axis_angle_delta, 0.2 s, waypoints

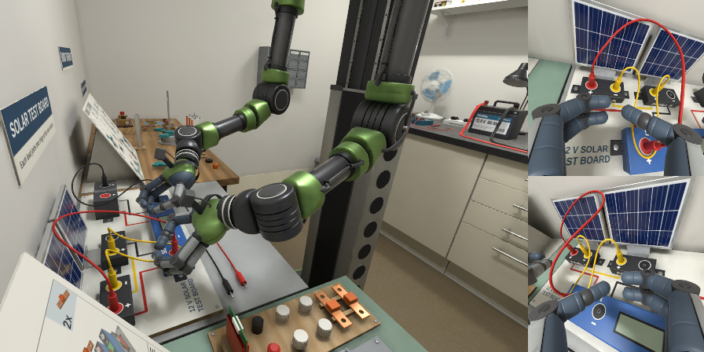R 562 46 98, 72 43 -54, 42 -90 -15, 13, tips 0 -16 129, 12 15 130, -12 15 131. L 567 201 95, 81 -18 -56, -9 -98 18, 14, tips 0 15 130, 12 -15 130, -12 -17 131. Base. Camera 608 632 421, -46 -80 -37, -88 47 8

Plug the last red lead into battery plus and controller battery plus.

right position: -6.5 -1.5 2.1; rotation: -0.89 0.30 0.35 9.5; gripper: 1.4; thumb: 0.0 0.0 0.0; index: 0.0 0.0 0.0; middle: 0.0 0.0 0.0
left position: -4.5 1.4 1.7; rotation: 0.78 0.42 -0.46 9.5; gripper: 1.4; thumb: 0.0 0.1 0.0; index: 0.0 0.0 0.0; middle: 0.0 0.1 0.0
base: 0.1 0.0 0.0
